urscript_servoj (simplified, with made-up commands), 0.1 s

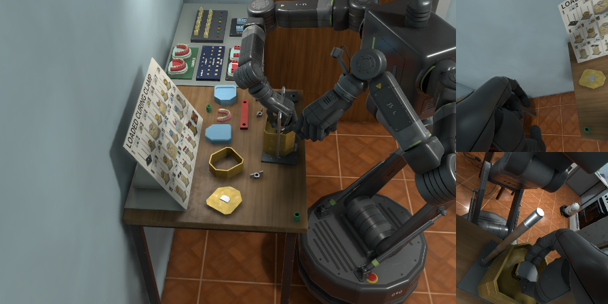R joints 83 38 -90 100 119 -84 -90, 357 -109 105, 1 1 -100, -85 53 0, 26, tips 15 25 124, 24 66 126, 6 67 125, -10 42 56, -22 42 51. L joints 90 50 -48 120 72 -109 58, 431 215 354, 1 0 -100, -100 0 -1, 19, tips 17 -23 107, 17 -71 108, 6 -43 74, -10 -40 66, -22 -39 59. Torso joints 282. Base. Camera 947 1007 1219, -24 -67 -70, -93 37 -3
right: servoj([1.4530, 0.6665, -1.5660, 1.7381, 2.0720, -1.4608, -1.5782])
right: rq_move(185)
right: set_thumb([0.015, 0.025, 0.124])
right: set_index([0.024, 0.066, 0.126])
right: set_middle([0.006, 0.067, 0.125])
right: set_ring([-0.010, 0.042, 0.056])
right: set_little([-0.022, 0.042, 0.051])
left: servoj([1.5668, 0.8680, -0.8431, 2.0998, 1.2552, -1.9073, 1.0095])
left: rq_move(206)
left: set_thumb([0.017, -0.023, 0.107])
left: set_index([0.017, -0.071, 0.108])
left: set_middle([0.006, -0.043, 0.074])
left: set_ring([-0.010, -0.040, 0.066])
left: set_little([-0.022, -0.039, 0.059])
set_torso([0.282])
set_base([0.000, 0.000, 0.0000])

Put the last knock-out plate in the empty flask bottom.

right: servoj([1.4491, 0.6640, -1.5685, 1.7329, 2.0742, -1.4648, -1.5784])
right: rq_move(223)
right: set_thumb([0.016, 0.036, 0.121])
right: set_index([0.023, 0.061, 0.124])
right: set_middle([0.006, 0.062, 0.124])
right: set_ring([-0.011, 0.043, 0.056])
left: set_thumb([0.017, -0.023, 0.108])
left: set_index([0.017, -0.070, 0.108])
left: set_little([-0.021, -0.039, 0.060])
set_base([0.000, 0.000, -0.0001])
